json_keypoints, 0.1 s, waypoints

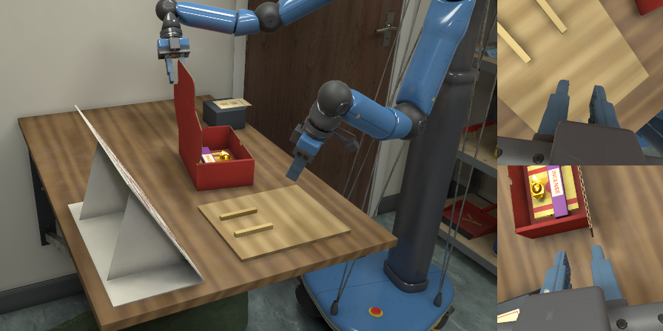R 688 -228 208, -2 59 -81, 100 -3 -4, 26. L 506 303 137, 20 -31 -93, -63 -77 12, 26. Base. Camera 1002 1397 738, -29 -85 -44, -95 30 5
{"right": {"points": [690.1, -298.5, 305.3, 664.6, -227.4, 209.2, 710.9, -228.7, 207.2]}, "left": {"points": [481.3, 340.4, 248.3, 491.2, 285.7, 139.5, 520.2, 321.1, 134.1]}, "base": [0.0, 0.0, 0.000]}

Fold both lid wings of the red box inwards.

{"right": {"points": [708.2, -296.8, 301.9, 683.6, -223.4, 207.4, 729.9, -224.6, 205.7]}, "left": {"points": [591.2, 310.1, 287.5, 582.7, 236.8, 190.1, 625.8, 252.1, 185.7]}, "base": [0.0, 0.1, 0.000]}
